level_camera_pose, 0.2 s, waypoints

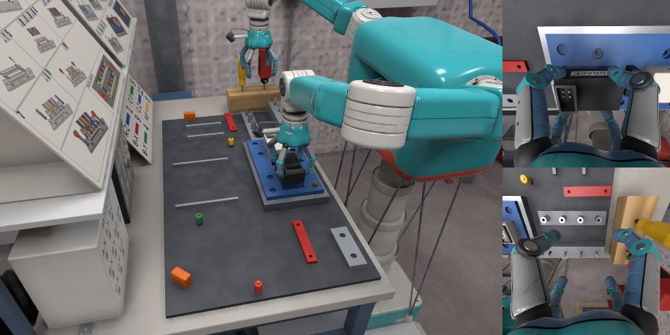R 25 437 1119, 0 100 0, 54 0 84, 94, tips 0 -54 123, 54 0 123, 0 54 123, -54 0 123. L 103 542 744, 0 100 0, -83 0 55, 76, tips 0 46 123, 45 0 123, 0 -44 123, -43 0 123. Base. Camera 636, 0 60 80, 100 -1 0
R506609530500600500554500584094t500500500i500500500m500500500r500500500 L526636436500600500417500555076t500500500i500500500m500500500r500500500 B500500500

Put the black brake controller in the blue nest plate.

L526635436499600500417499555061t500477496i466500490m500533490r533500490
